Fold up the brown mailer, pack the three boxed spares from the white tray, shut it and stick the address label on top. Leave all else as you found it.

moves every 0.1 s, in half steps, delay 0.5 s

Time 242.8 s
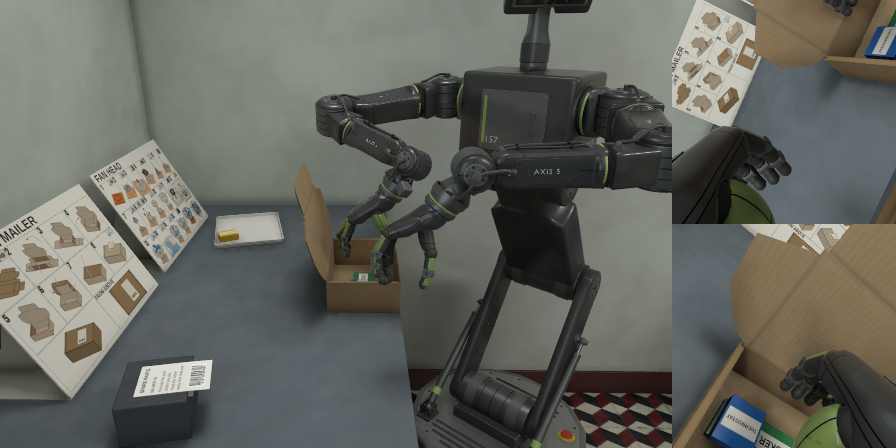C522 R515622527506600497402507516073t515503624i521590625m504590625r487591622l472591609e498556592 L529610456492596472589494455050t515486624i521421625m504421625r488420621l473418609e628557453

R480438584496522484500
R478440583496522484500
R470446583496524486500
R460458582498524487500
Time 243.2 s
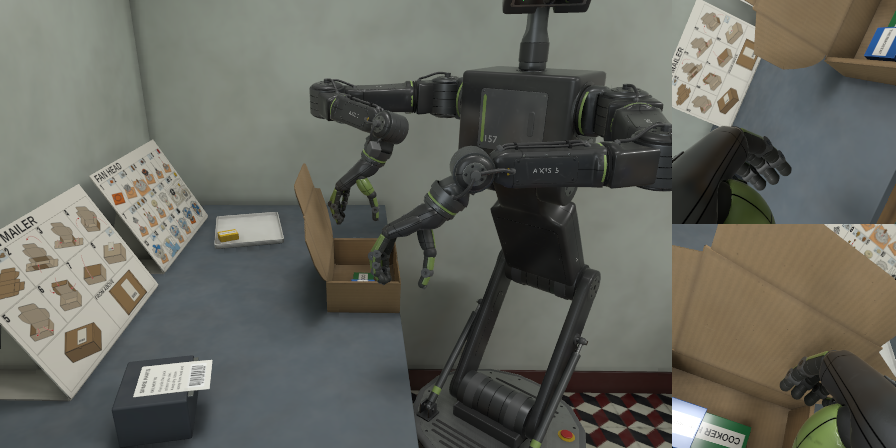C522 R510608545518598491407520532073t515503624i521590625m504590625r487591622l472591609e497551615 L529610456492596472589494455050t515486624i521421625m504421625r488420621l473418609e627557453

R445478576500522492500
R433500566502520499500
R425520553507518504500
R421534544509516507500
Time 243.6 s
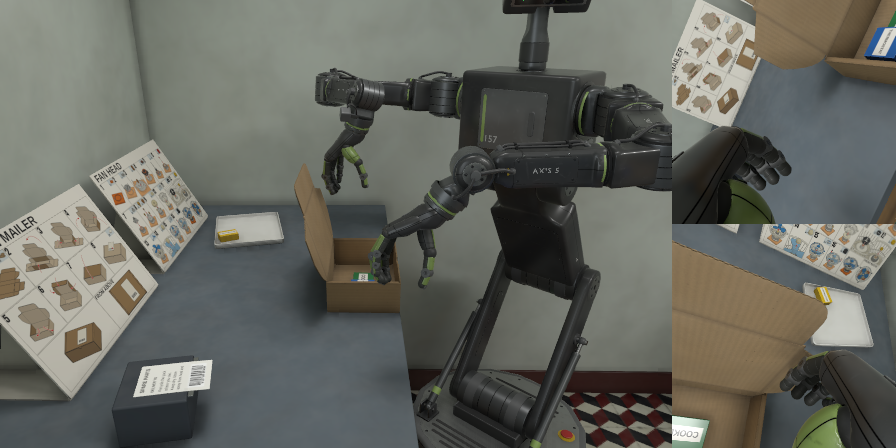C522 R506595564527595482417532546073t515503624i521590625m504590625r487591622l472591609e503548638 L529610456492596472589494455050t515486624i521421625m504421625r488420621l473418609e627557453

R420540540509516507500
R420540540508514509500
R419540537507514510500e498502493
R419542537507514510500e493502490
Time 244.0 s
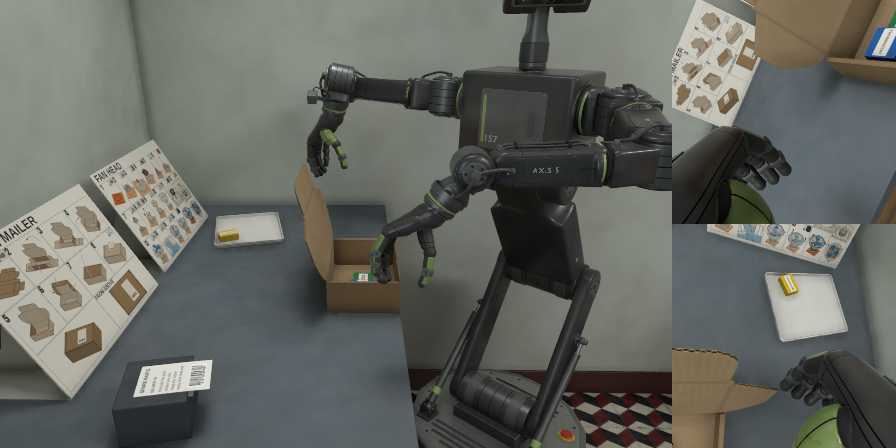C522 R492592580528593478427536559073t515503624i521590625m504590625r487591622l472591609e509550650 L529610457492596472589494455050t515486624i521421625m504421625r488420621l473418609e627557453

R419542537508514509500e489506487
R419544537508514509500e487508482
R419542535507514510500e484508475
R419540535509514511500e480506467
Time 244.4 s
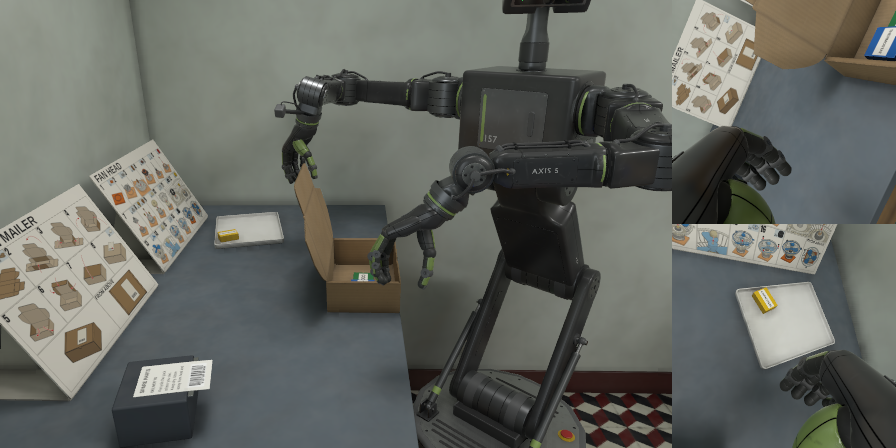C522 R473601589521596481433529569073t515503624i521590625m504590625r487591622l472591609e510552652 L529610456492596472589494455050t515486624i521421625m504421625r488420621l473418609e627557453

R421540536509516513500
R421542536508516515500
R423544538508516517500
R423546538507518521500
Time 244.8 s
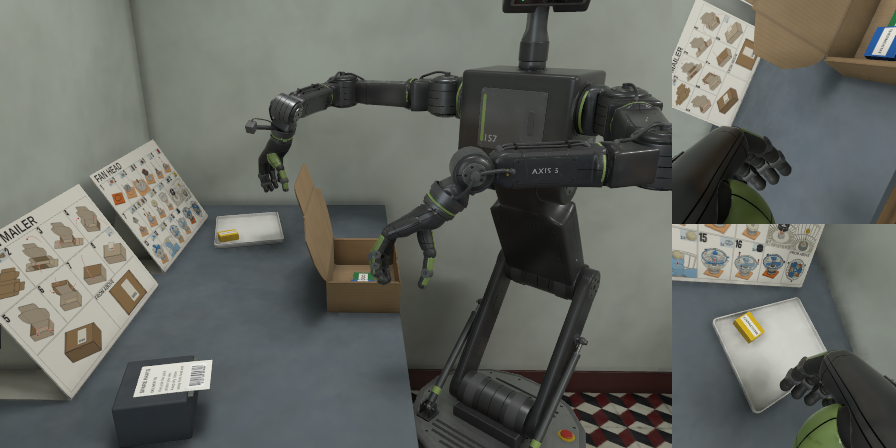C522 R454611598515598484440521577073t515503624i521590625m504590625r487591622l472591609e507553648 L529610456492596472589494455050t515486624i521421625m504421625r488420621l473418609e627557453

R425548539506520524500
R434546535506518524500
R461526520505512518500
R489506503
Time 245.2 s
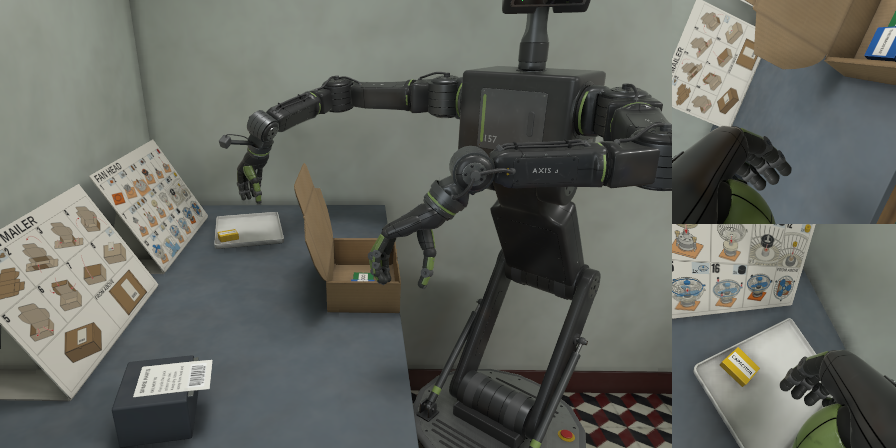C522 R436621606505599489448512585073t515503624i521590625m504590625r487591622l472591609e504556640 L529610456492596472589494455050t515486624i521421625m504421625r488420621l473418609e628557453

hold
hold
hold
hold
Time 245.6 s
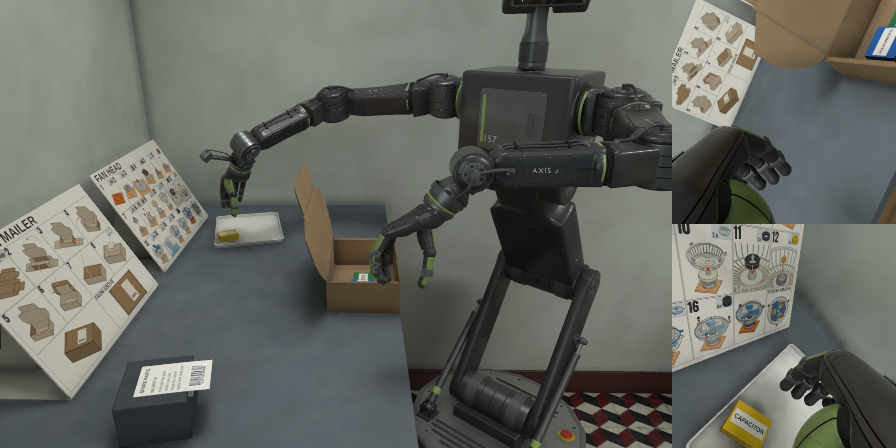C522 R420631615489599494459501591073t515503624i521590625m504590625r487591622l472591609e501561631 L529610456492596472589494455050t515486624i521421625m504421625r488420621l473418609e628557453

R502498499
R502498499
R502498499
hold
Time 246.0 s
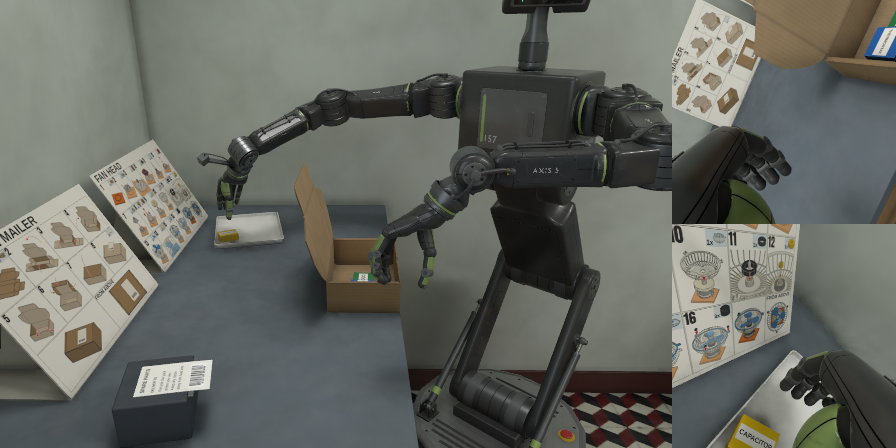C522 R419631615487599495460500592073t515503624i521590625m504590625r487591622l472591609e501561631 L529610456492596472589494455050t515486624i521421625m504421625r488420621l473418609e628557453

hold
R502528501t500505500i500495500m500495500r500496500l500497501
R499558502500502500500
R499562502500504500500r500496500
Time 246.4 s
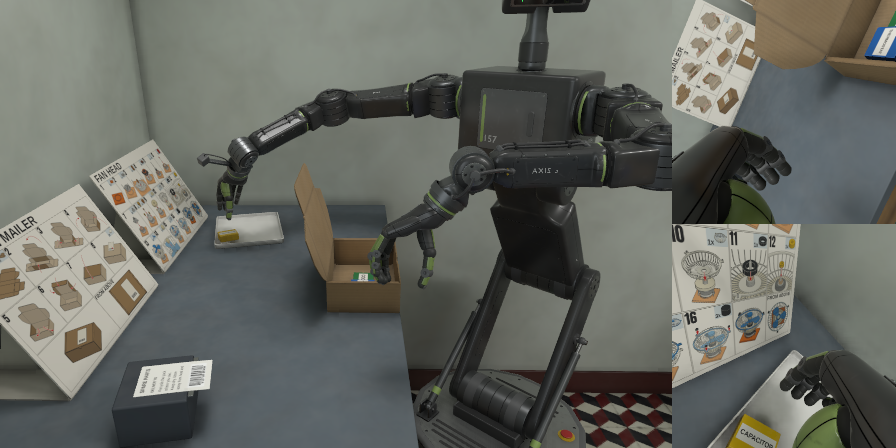C522 R419632615487599495460500592073t515503624i521590625m504590625r487591622l472591609e501561631 L529610456492596472589494455050t515486624i521421625m504421625r488420621l473418609e628557453

R502548501t500508500i500495500m500498500e497524468
R504542501t499500500i500499500m500500501e498520470
R504536501t500499500i500501500m500500501l499503499
R504520499m500501500
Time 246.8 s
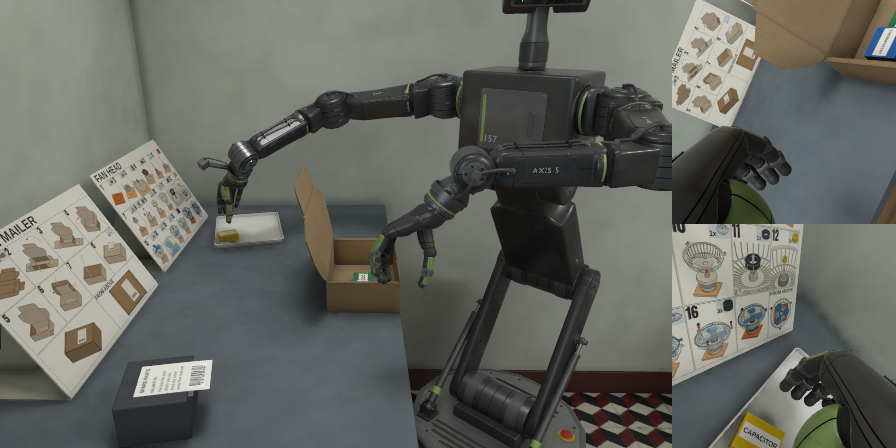C522 R419639615487599495461500592066t515506625i521587625m504587625r487588622l472588610e500565628 L529610456492596472589494455050t515486624i521421625m504421625r488420621l473418609e628557453

R504504501t500499500i500501500m500500499
hold
hold
Rt500505500i500494500m500495501r500495500l500498500
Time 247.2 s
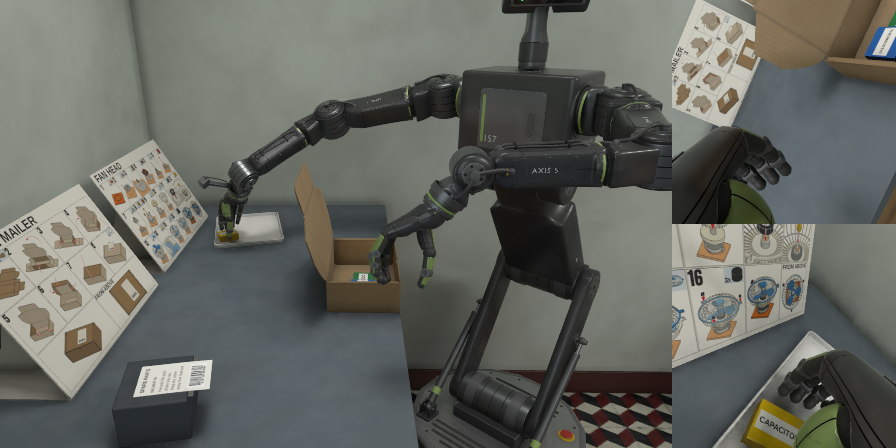C522 R419649615487599495462500592061t515509625i521584625m504586626r487586622l472587610e500570622 L529610456492596472589494455050t515486624i521421625m504421625r488420621l473418609e628557453

Rl500498500
Ri500495500r500495500l500499499
Rt500504500i500495500m500495500r500495500l500502499
Rt500504500i500495500m500495500r500495500l499503498
Rt500504500i500495500m500495500r500495500l499503498
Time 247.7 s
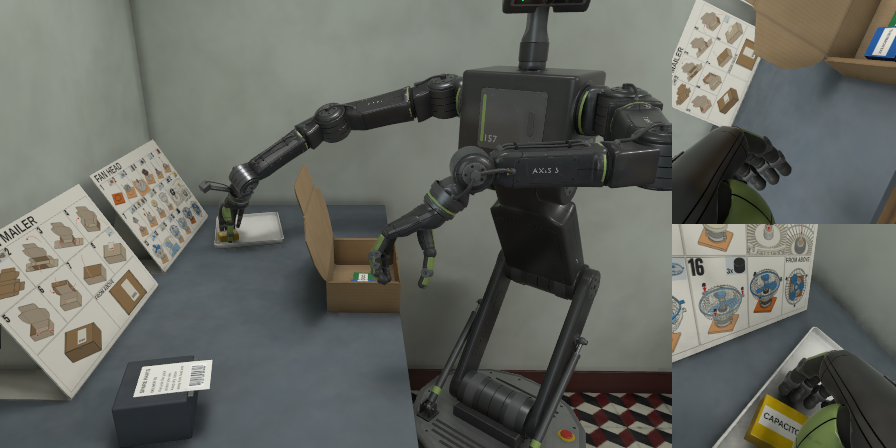C522 R419650616487599495462500592062t515508625i521585625m504585625r487586622l472588610e500570622 L529610456492596472589494455050t515486624i521421625m504421625r488420621l473418609e627557453

Rt500504500i500495500m500495500r500495500l499508498
Rt500504500i500495500m500495500r500495500
Rt500504500i500495500m500495500r500495500
Rt500504500i500495500m500495500r500495500
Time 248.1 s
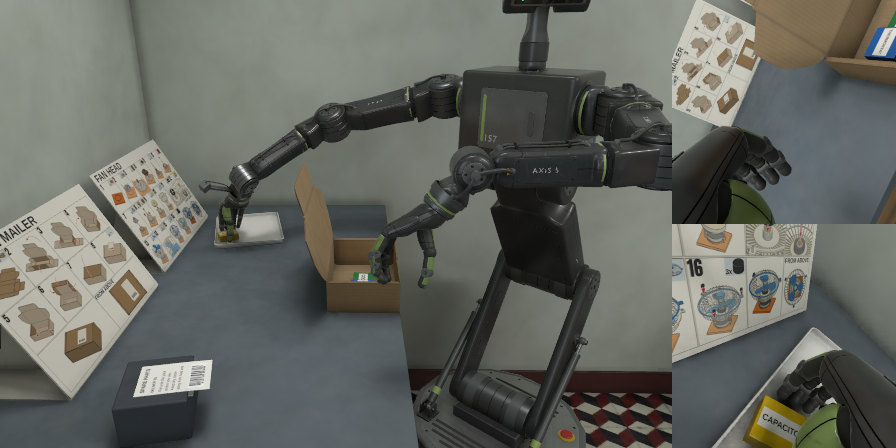C522 R419650616487599495462499592051t515514625i521578625m504581625r487579622l473582611e500570622 L529610456492596472589494455050t515486624i521421625m504421625r488420621l473418609e627557453

Rt499500500i500501500m500495500r500495500
Ri500501500m500495500r500500499
Rm500495500r500501500
Rm499495500
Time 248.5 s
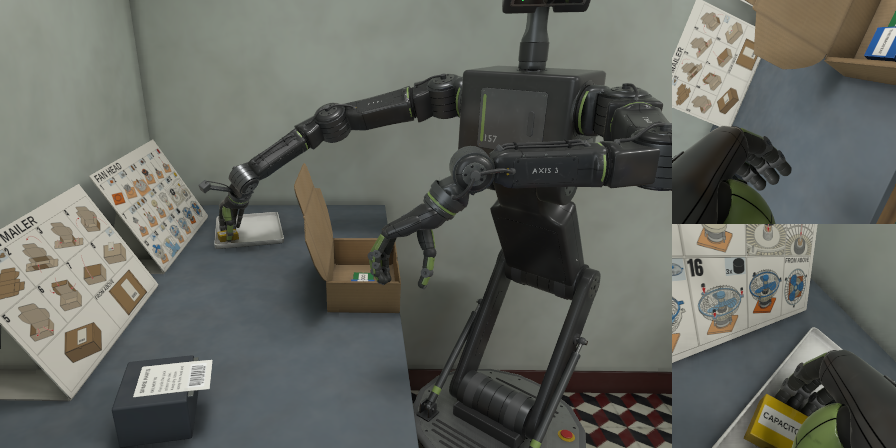C522 R419650616487599495462500592041t515518625i521572625m504576625r487573622l473589609e500570622 L529610456492596472589494455050t515486624i521421625m504421625r488420621l473418609e627557453

Rt500507499i500497500m499500500
Rt501515497i500493498m500498499r500498499
Rt502523495i500489498m500496499r500497499l500499500
Rt502522495i499489497m500495498
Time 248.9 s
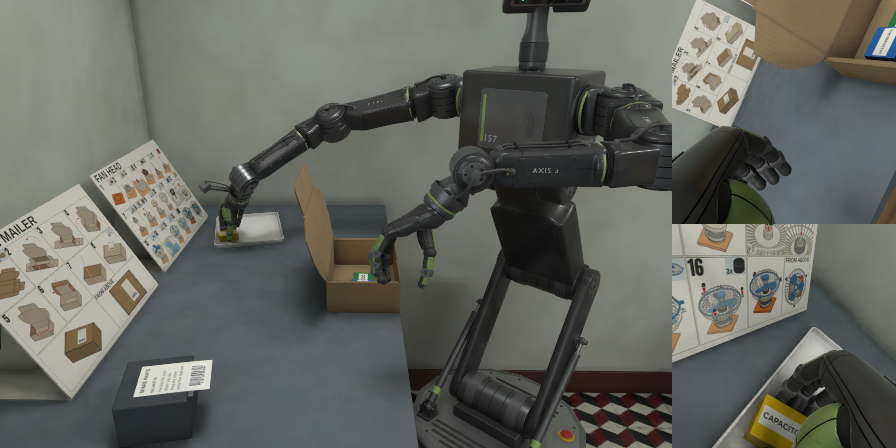C522 R419650616487599495462500592039t515517625i521572625m505570625r487570621l472590609e500570622 L529610456492596472589494455050t515486624i521421625m504421625r488420621l473418609e627557453

Ri499488497m500493498
Rt501521495l500498500
hold
hold
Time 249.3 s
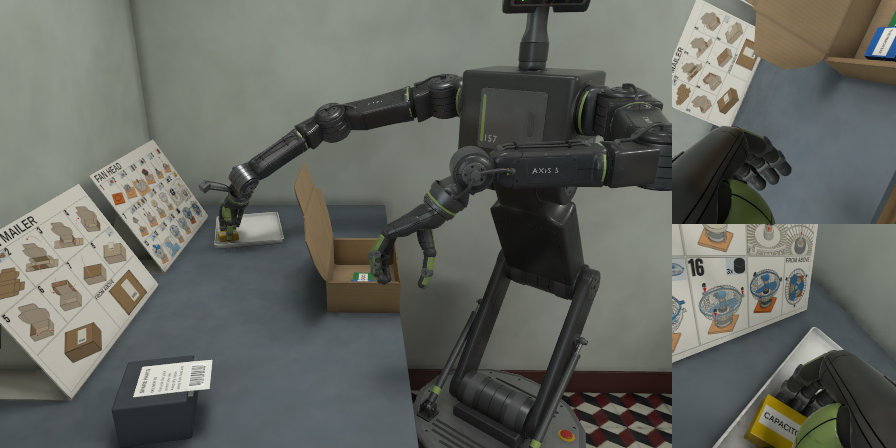C522 R419650615487599495462500592035t515520624i521570625m504570625r487570621l472590609e500570622 L529610456492596472589494455050t515486624i521421625m504421625r488420621l473418609e627557453

R504480499t500521495l500499500
R504464499
R502456501
R504458501m501493498l500499500
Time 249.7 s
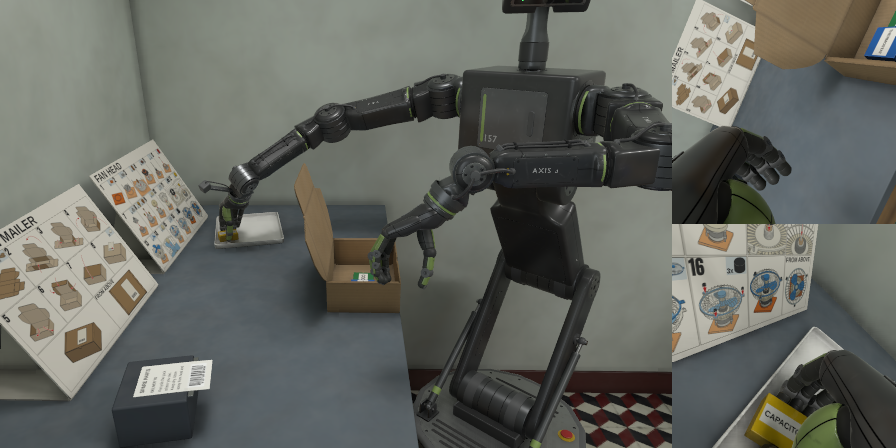C522 R419650615487599495462500592034t516521624i521570625m504570625r487570621l473587609e500570622 L529610456492596472589494455050t515486624i521421625m504421625r488420621l473418609e628557453

R502472499
hold
Rl500499500
hold
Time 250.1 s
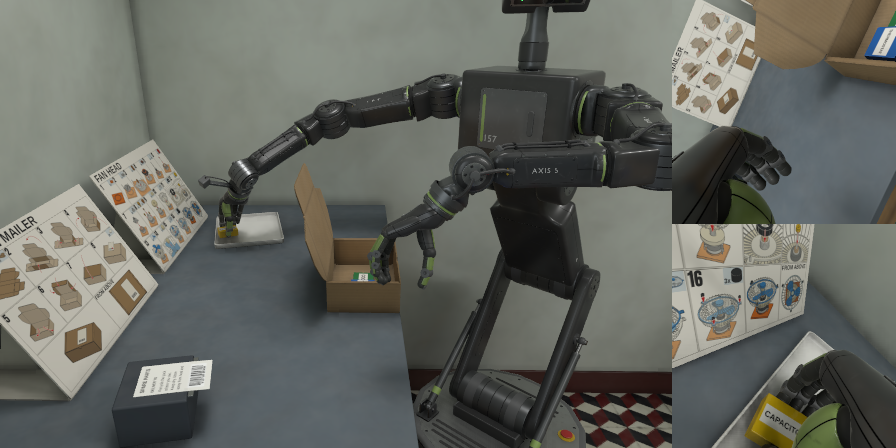C522 R419645616487599495462500592034t515521624i521570625m504570625r487570621l472586609e500567625 L529610456492596472589494455050t515486624i521421625m504421625r488420621l473418609e628557453

R504496501
hold
R517478499497496497500l500499500
R538446496492490491500
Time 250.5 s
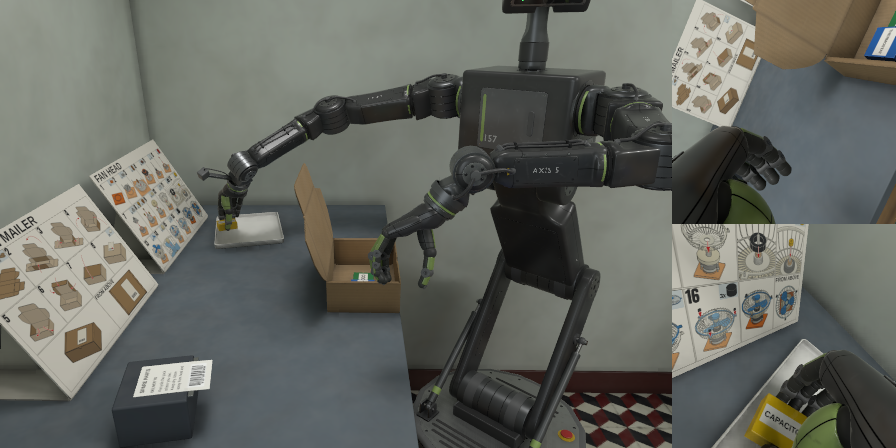C522 R418642615487599495462500592034t515520624i521570625m504570625r487570621l472585609e500566626 L529610456492596472589494455050t515486624i521421625m504421625r488420621l473418609e628557453

R561432497488484484500
R578440495483480479500
R585450493481478478500l500499500
R588454490481476478500
R589456486482474476500
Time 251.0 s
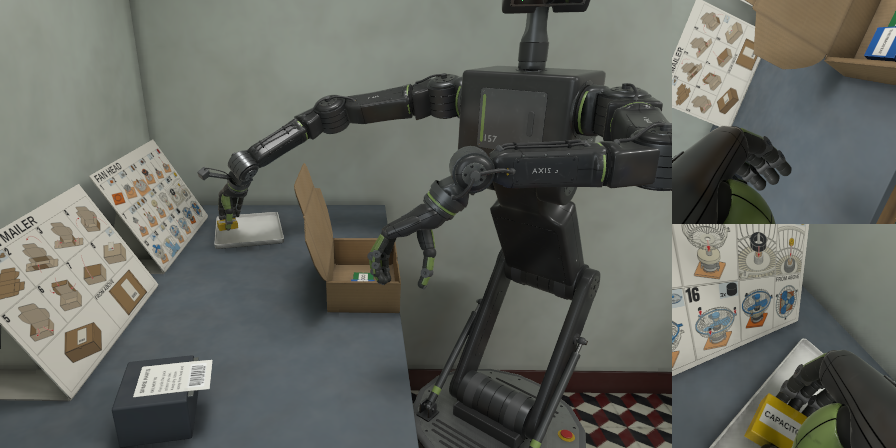C522 R422637615490599492459503591034t515520624i521570625m504570625r487570621l472584609e501562633 L529611456492596472589494455050t515486624i521421625m504421625r488420621l473418609e628557453

R588452481480476476500
R586448475482476476500
R585444466483478479500t500521495l500499500
R580440454485480481500
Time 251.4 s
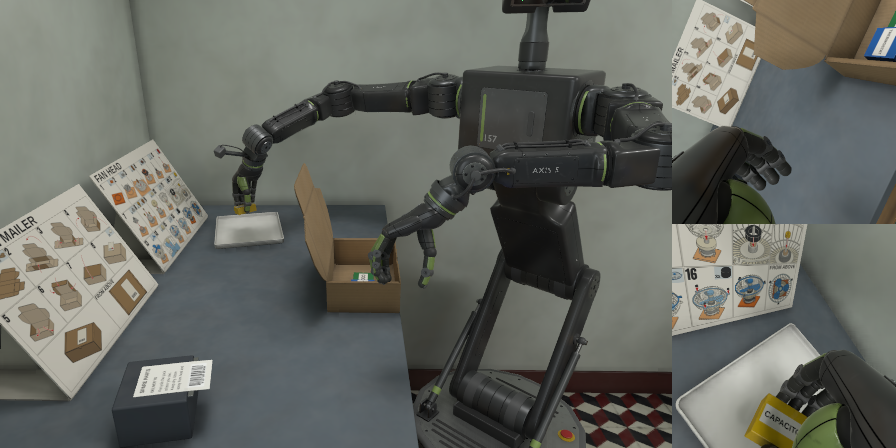C522 R440625613507597479447522582034t515520624i521570625m504570625r487570621l472583609e509556650 L529610456492596472589494455050t515486624i521421625m504421625r488420621l473418609e628557453

R573438448488482484500
R568436442490482485500
R567436440490484485500
R567436440489484487500l500499500
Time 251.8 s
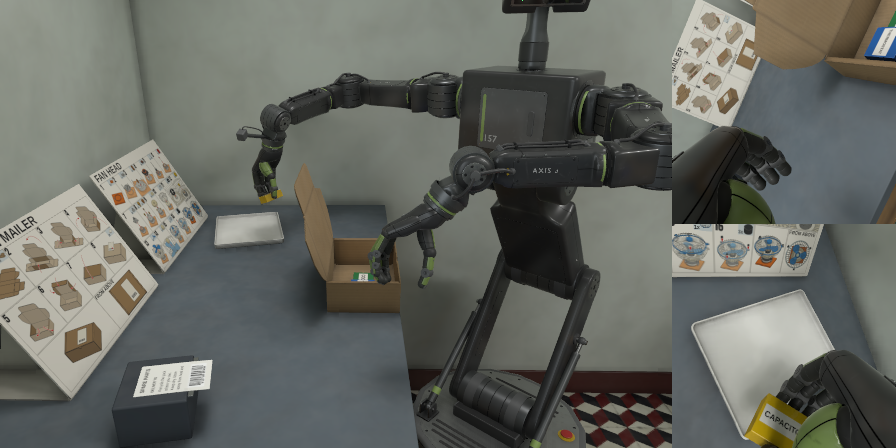C522 R457616608525592470439539569034t515521624i521570625m504570625r487570621l472583609e516553660 L529610456492596472589494455050t515486624i521421625m504421625r488420621l473418609e627557453

R567436440489484487500
R567440438489484488500
R569446434490482491500
R571462427494480498500e473486463 Le498500499
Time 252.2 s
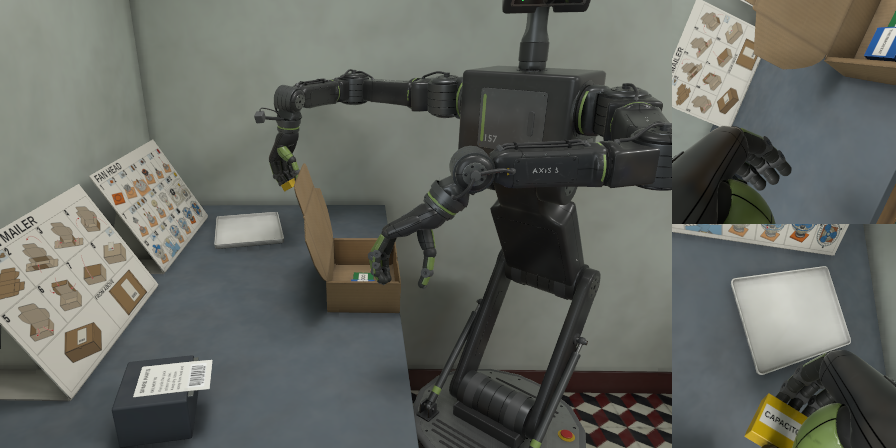C522 R473603597539586467436551557034t515520624i521570625m504570625r487570621l472582609e516552660 L529610456492596472589494455050t515486624i521421625m504421625r488420621l473418609e627557453

R570488420496480507500r500498500l500499500
R564516422497480518500
R556542428501480525500
R548554435504482530500r500497499l500498500
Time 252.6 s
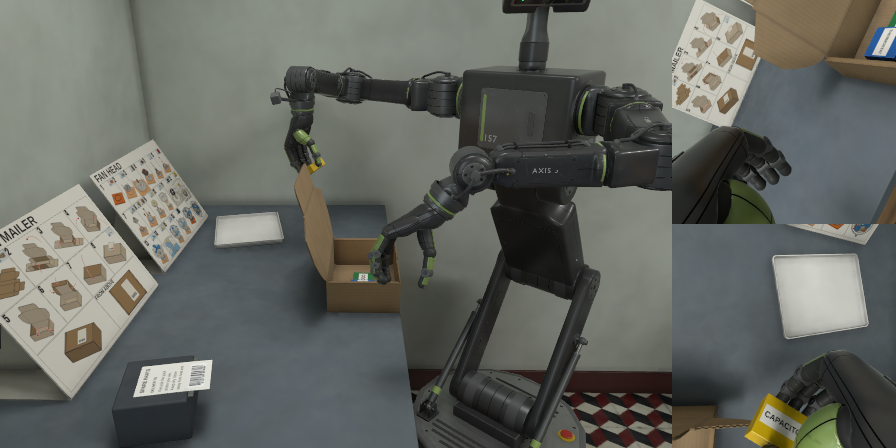C522 R487590583550579466434561545034t515520624i521570625m504570625r487570621l472581609e513551656 L529610456492596472589494455050t515486624i521421625m504421625r488420621l473418609e627557453

R542558439503484532500e469504433
R542560441503484532500
R542560441503482532500
R542562441503482534500l500498500
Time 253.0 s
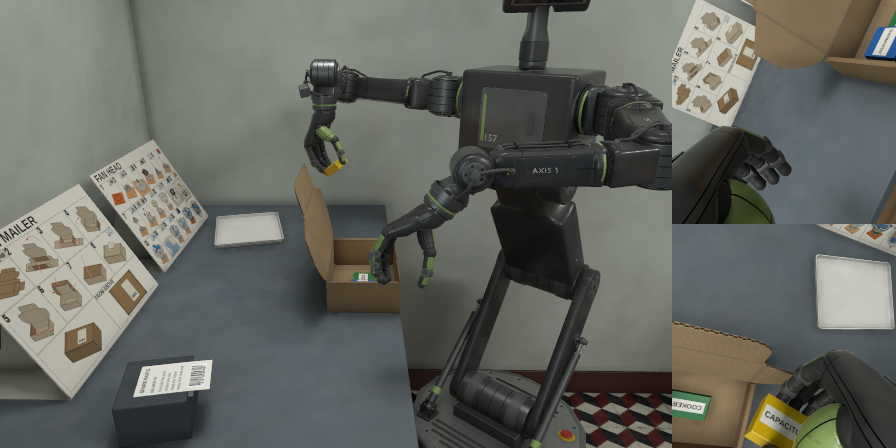C522 R501590567547583472423555533034t515520624i521570625m504570625r487570622l472580609e506550646 L529610456492596472589494455050t515486624i521421625m504421625r488420621l473418609e627557453

R540562441503484534500
R542564441503484532500
R541564443503484532500e501536378
R531548457503488526500l500498500
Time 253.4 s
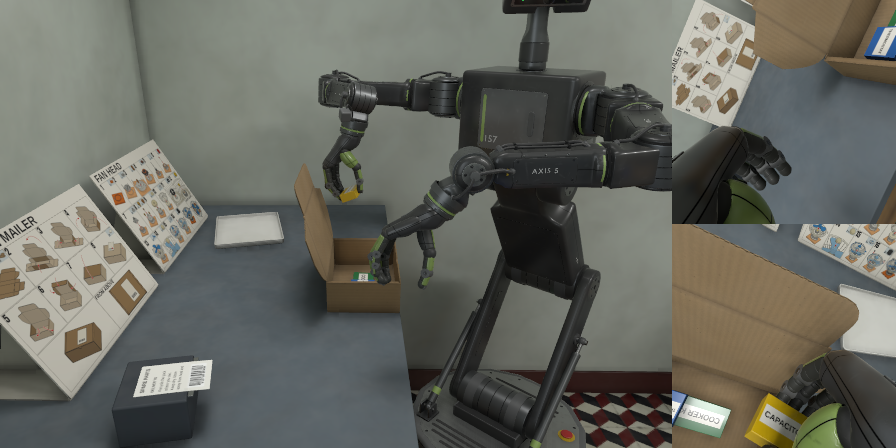C522 R510604553529594480409533523034t515520624i521570625m504570625r487569621l472579609e499552629 L529610456492596472589494455050t515486624i521421625m504421625r488420621l473418609e627557453

R516520480501494513500
hold
hold
Rl500498500
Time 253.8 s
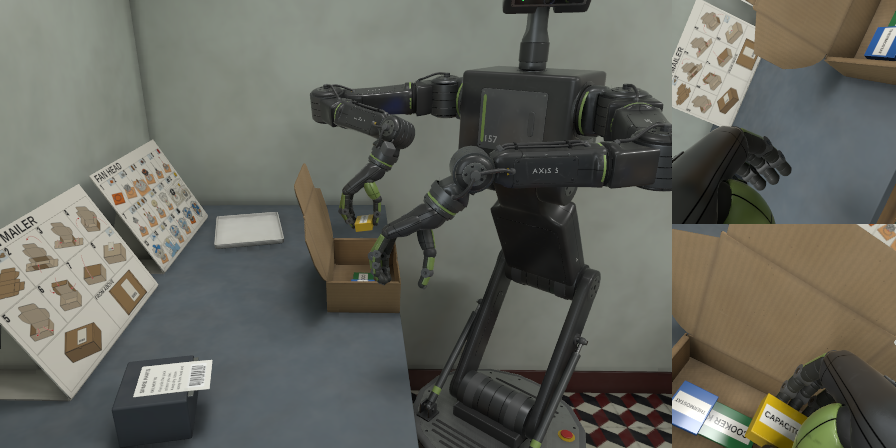C522 R518619540507599485401509511034t515520624i521570625m504570625r487569621l472577609e497560603 L529610456492596472589494455050t515486624i521421625m504421625r488420621l473418609e627557453

hold
hold
R499498502
R499498504l501498500
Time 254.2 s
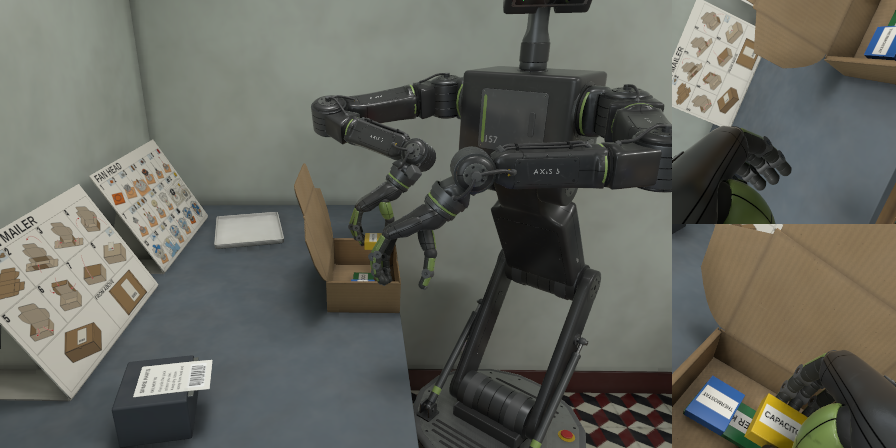C522 R520624536499599486400500507034t515520624i521570625m504570625r487569621l472575609e498562597 L529610456492596472589494455050t515486624i521421625m504421625r488420621l473418609e627557453

hold
hold
hold
R488528499
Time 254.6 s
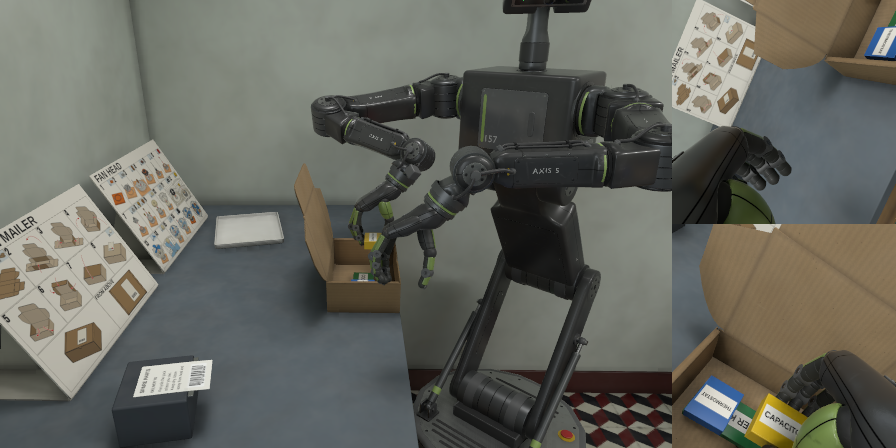C522 R520624536499599486400500507034t515520624i521570625m504570625r487569621l472573609e498562598 L529610456492596472589494455050t515486624i521421625m504421625r488420621l473418609e627557453

R476556497
R477562500
R483556501e503520503
R489548501
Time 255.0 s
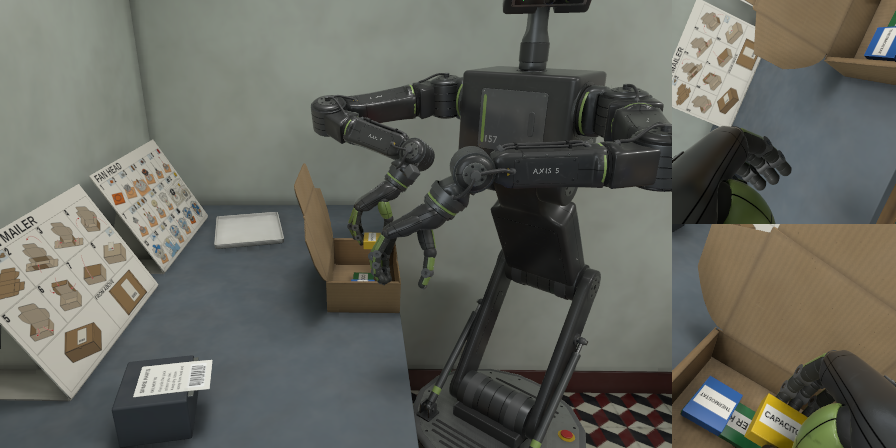C522 R520624536499599486400500507034t515520624i521570625m504570625r487569621l473572609e498562598 L529610456492596472589494455050t515486624i521421625m504421625r488420621l473418609e627557453

R496540501
R499540502
R500536500
R502522501
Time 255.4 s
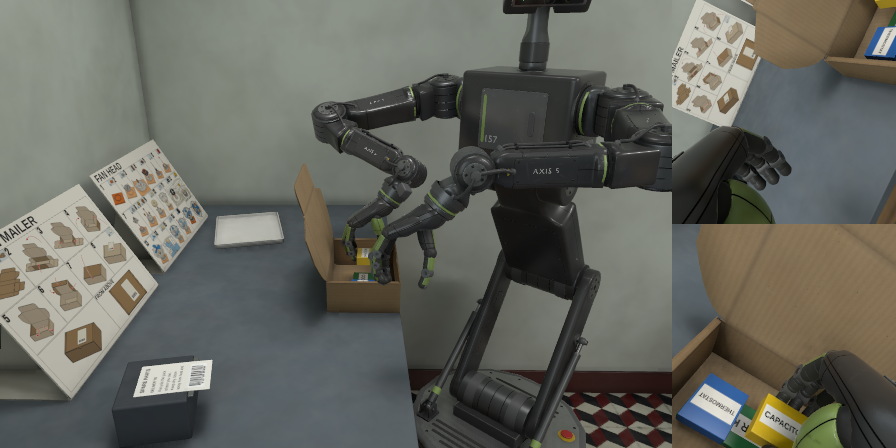C522 R515637535499599486400500507034t515520624i521570625m504570625r487569621l473572609e498567600 L529610456492596472589494455050t515486624i521421625m504421625r488420621l473418609e627557453

hold
hold
Rt500516497i500492499m500495499r500498500 L525500501509488498500t500505500i500494500m500494500r500494500l500495500
Rt500505499i500497499m500498499r500499500 L548504499520478497500t500517500i500482500m500482500r500482500l500484497
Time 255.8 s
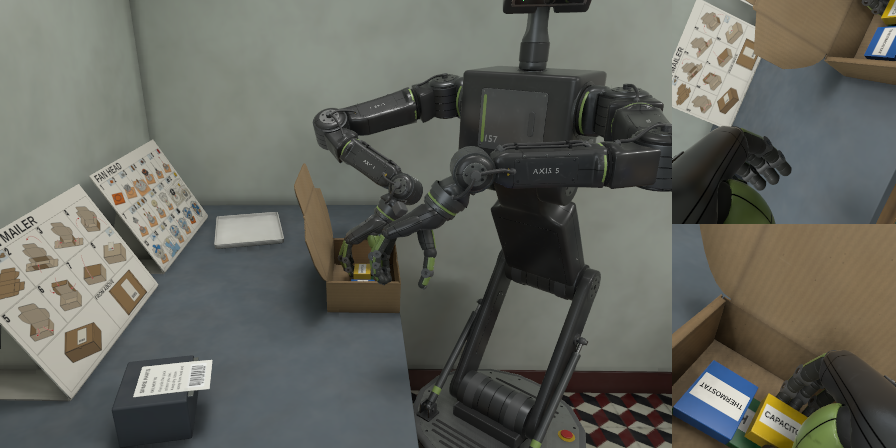C522 R514646535499599486400500507034t515520624i521570625m504570625r487569621l473572609e500572599 L529610456492596472589494455050t515486624i521421625m504421625r488420621l473418609e627557453

Rt500499500i500501500m500501500r500501500l500501500 L557504497522474496500t500523499i500475499m501476500r500478500l499479493
R502494501t500497500i500503500m500503500r500503500l500504500 L557504497522472496500t500520498m501480499
R502474501t500496500i500505500m500505500r500506500l500506500 L556504499522472496500r500492500
R504452501t500491500i500512500m500512500r500512500l500510500e495472496 L556506499524474496500r500494500
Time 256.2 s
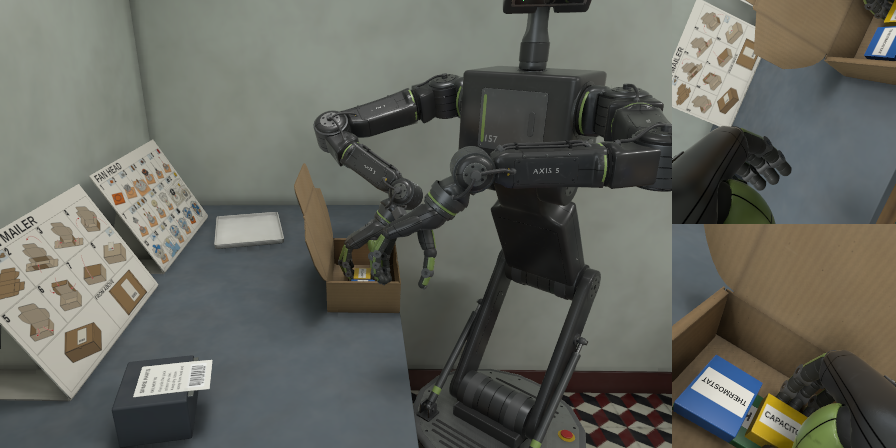C522 R514647535499599486400500507034t515520624i521570625m504570625r487569621l473572609e500572599 L531611456494596474591495459052t515487624i521420625m504420625r488419621l473417609e629557452

R510442501t500493500i500509500m500510500 L556506499524474494500
R516440501t500496500l500506500 L556506499523474494500t500501500
R521440500r501502500l500503500 L554506499522474496500
R523440500t500501500 L554506499522474496500
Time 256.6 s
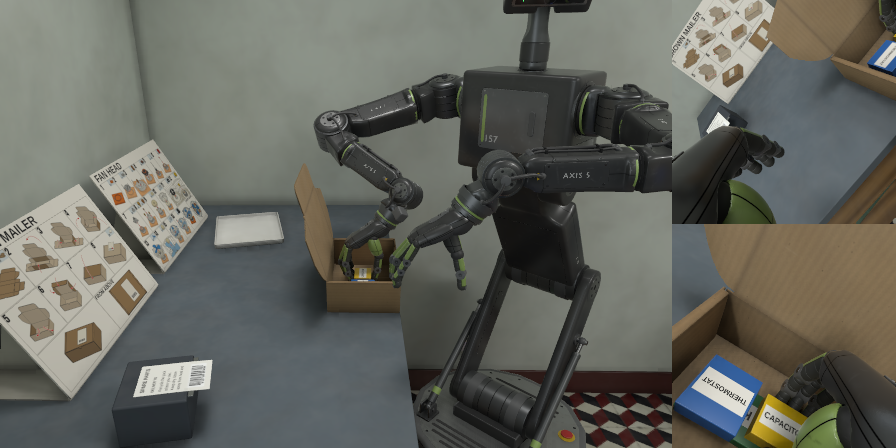C522 R514645535499599486400500507041t515517624i521573625m504573625r487573621l473575609e499571600 L543612456500600490597498478096t515511623i521395624m504395625r488397622l472398604e641558450

R529434500 L556506499522474496500e553496503
R530434498 L556506499522474496500
R519458499 L556506499523474494500l500498499
L556508499524474494500
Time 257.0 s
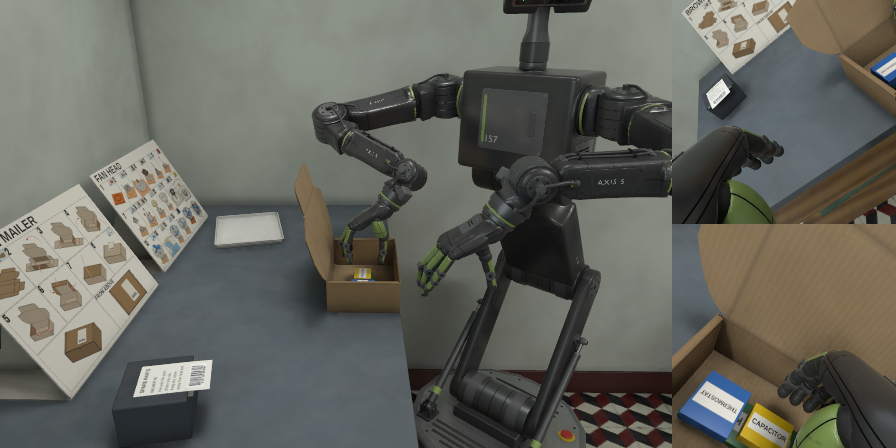C522 R517632535499599486400500507057t515510624i521582625m504583625r487582621l473584609e498566599 L556614457503600509600497497096t515513623i521395624m504394625r488393622l472398603e653559449

L556508499522474496500
L556506501522474496500
L556506501522474496500
L556508499522474496500
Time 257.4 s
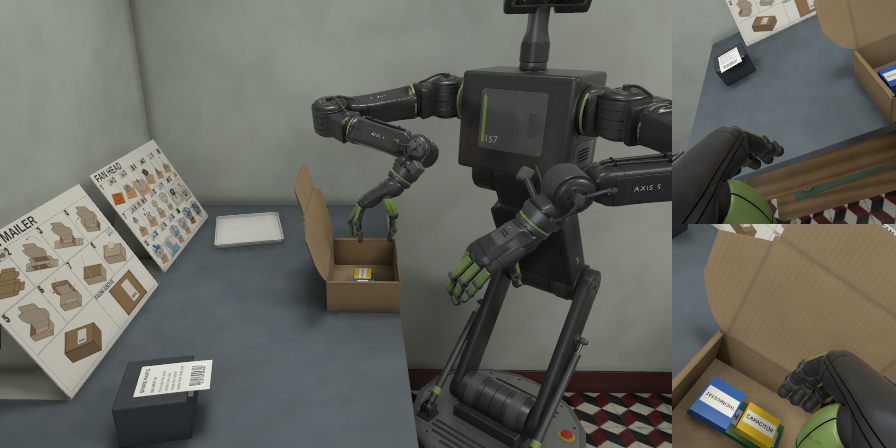C522 R522620535499599486400500507056t515511624i521582625m504583625r488583621l473585609e498561596 L568616457502597526598493517096t515512623i521395624m504394625r488393622l472397603e665559451

L556506499523474494500
L554506501522474496500
L532502503513484498500
L510500503
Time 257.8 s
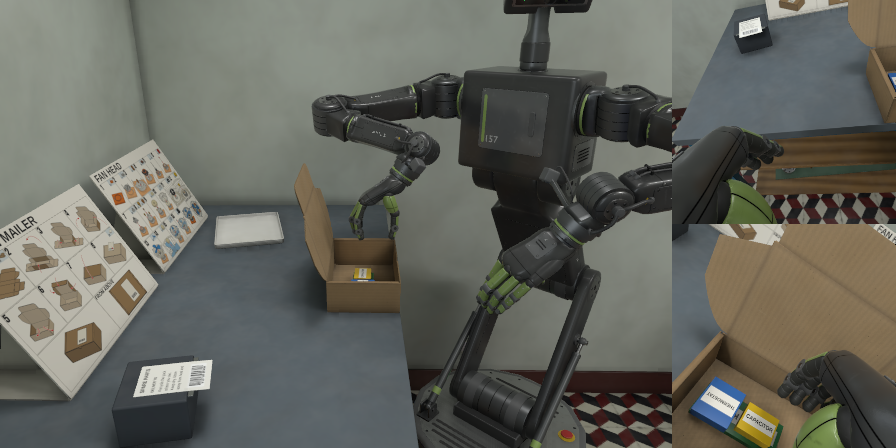C522 R522620535499599486400500507056t515511624i521582625m504583625r488583621l473585609e498561596 L580618457498591542593486535096t515513623i521395624m504394625r488393622l472396602e678559454

hold
hold
hold
hold
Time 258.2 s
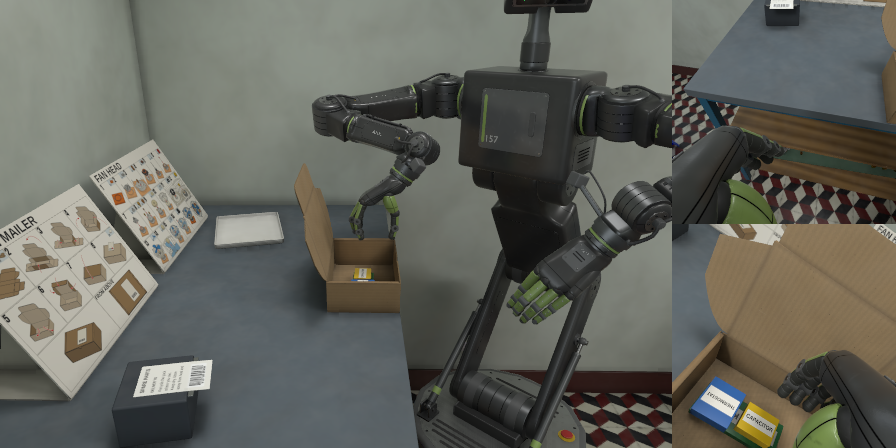C522 R523620535499599486400500507056t515511624i521582625m504583625r488583621l473585609e498561596 L591619458491584554585478548096t515513623i521395624m504394625r488393622l472396602e688558458

R503496505
hold
hold
hold
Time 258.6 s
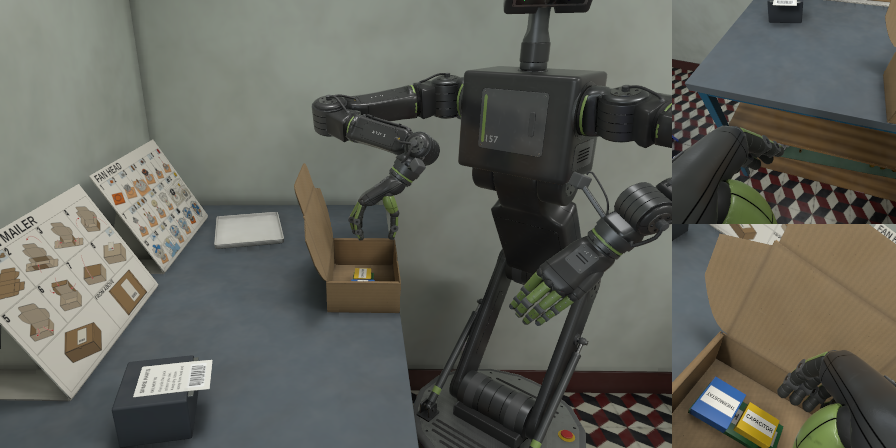C522 R522620535499599486400500507056t515511624i521582625m504583625r488583621l473585609e498561596 L590619458492584554585477548096t515513623i521395624m504394625r488393622l472396602e688558458

hold
B500501498
B500503492
B501507483
B502512472
B502517462
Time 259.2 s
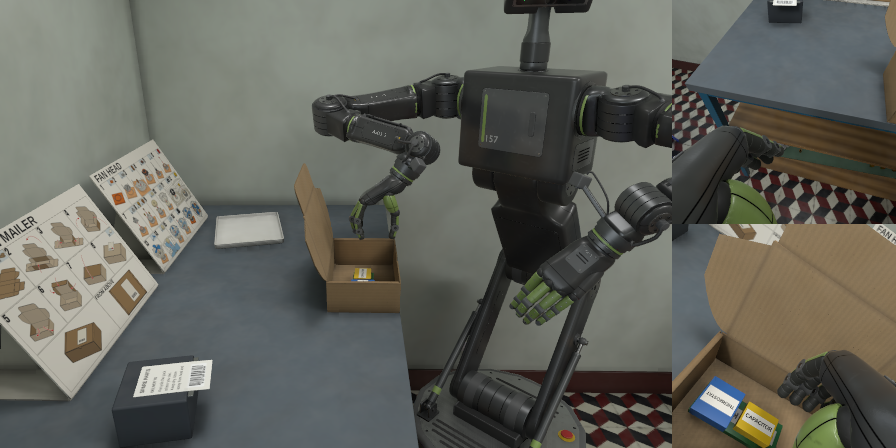C522 R522620535499599486400500507056t515511624i521582625m504583625r488583621l473585609e498561596 L590619458492584554585477548096t515513623i521395624m504394625r488393622l472396602e688558458

B503520453
B504523445
B504527437
B504529432
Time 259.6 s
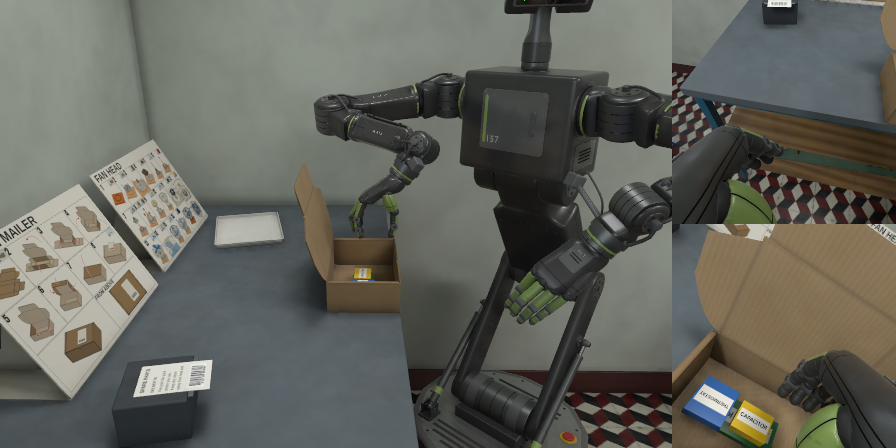C522 R522620538499599486401500512056t515511624i521582625m504583625r488583621l473585609e501561599 L586619457495584554587477543096t515513623i521395624m504394625r488393622l472396602e684558452

B505530427
B506532424
B506533422
B506533421
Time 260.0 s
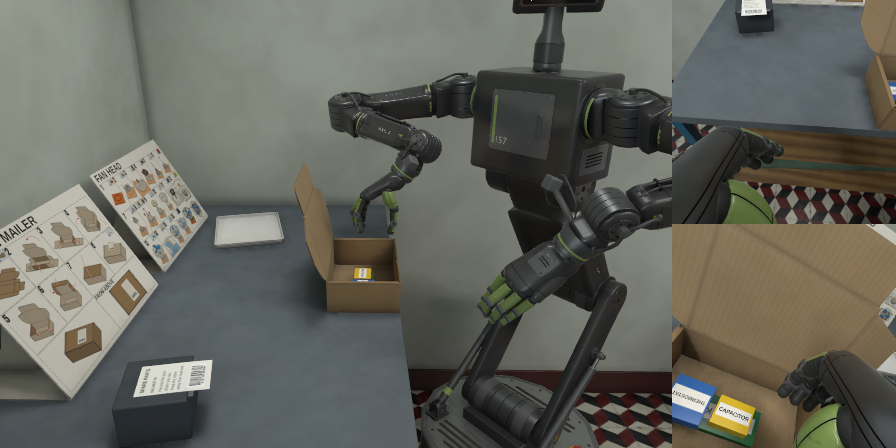C522 R523620546496599486404500528056t515511624i521582625m504583625r488583621l473585609e512561610 L573619456504584555593477528096t515513623i521395624m504394625r488393622l472396602e668558435

B506533422
B505532425
B505530430
B505527435
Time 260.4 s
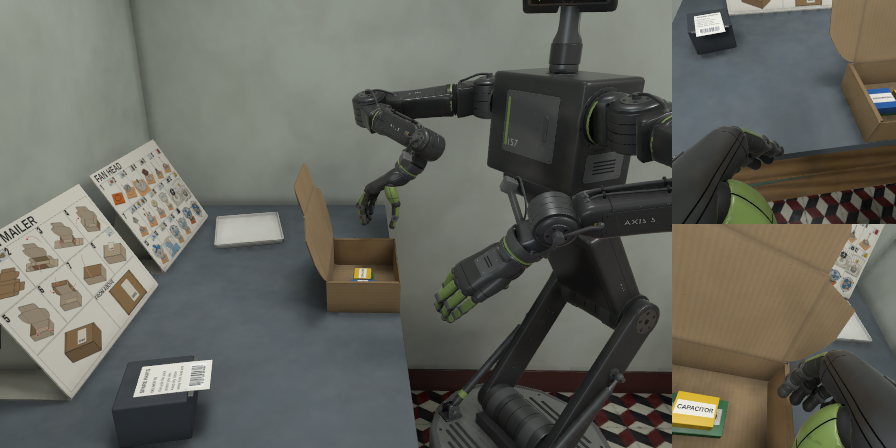C522 R526620557493599488413500549056t515511624i521582625m504583625r488583621l473585609e531561622 L554619458516584552597477506096t515513623i521395624m504394625r488393622l472396602e642558416

B504525441
B503522448
B503518456
B502514466
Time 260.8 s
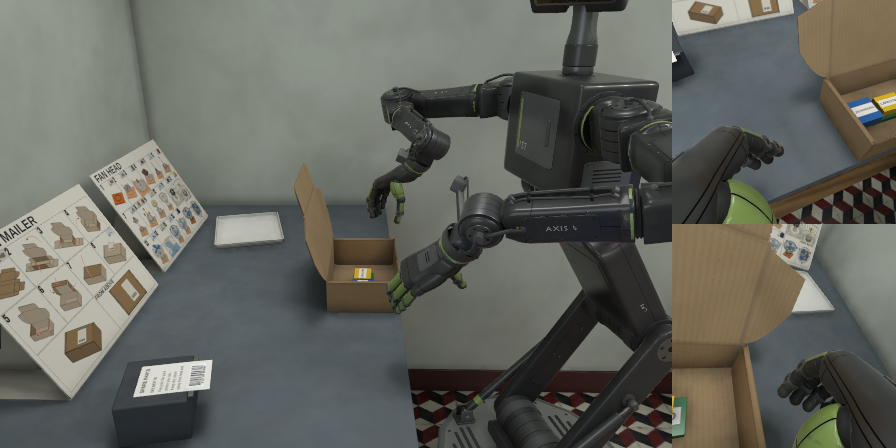C522 R532620567491599490427500568056t515511624i521582625m504583625r488583621l473585609e551561630 L536619464528584547596477483096t515513623i521395624m504394625r488393622l472396602e612558403

B501510476
B501506486
hold
hold
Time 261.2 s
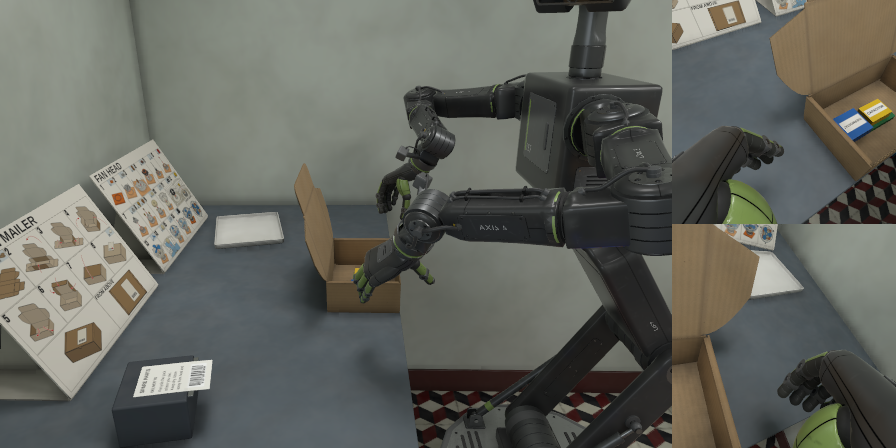C522 R537620573489599491439500579056t515511624i521582625m504583625r488583621l473585609e567561632 L525619471535584542592477468096t515513623i521395624m504394625r488393622l472396602e590558399

hold
hold
hold
L502498501
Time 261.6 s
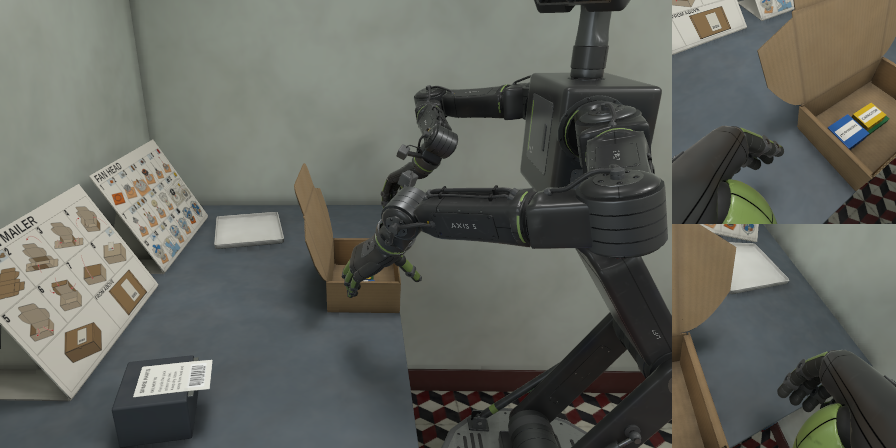C522 R539620575489599492443500582056t515511624i521582625m504583625r488583621l473585609e571561632 L521619474537584540590477464096t515513623i521395624m504394625r488393622l472396602e583558398

hold
hold
hold
hold
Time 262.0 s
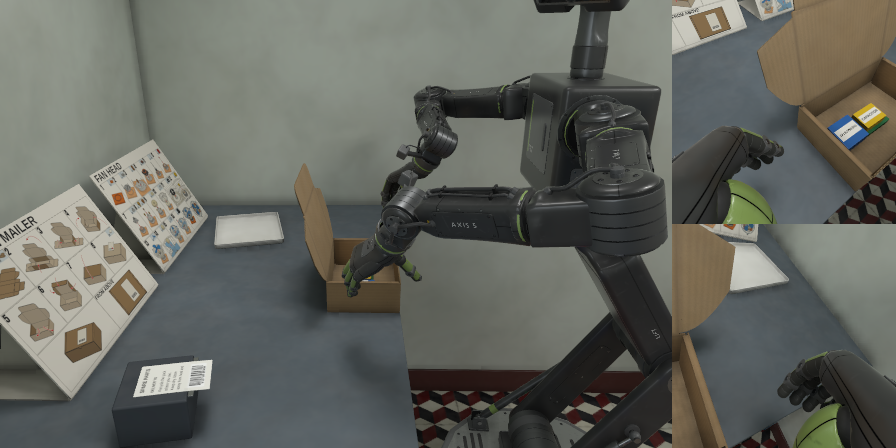C522 R539620575489599492443500582056t515511624i521582625m504583625r488583621l473585609e571561632 L522619474537584540590477464096t515513623i521395624m504394625r488393622l472396602e583558398

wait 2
R496500491501484498500t500501500r500497500l500497500 L477494514504492487500
R491502479501470498500t501509499i500495500m500498500 L453492526509484476500
R489504474499464496500t500503500i500497500m500497500 L441494531510480472500
R489504472499464496500t501512499i500493500m500496500 L440496529510480472500
R491502473499464498500t500498500i500501500m500498500 L429498530514482473500
R491502473499464498500e499488498 L424500534517484478500
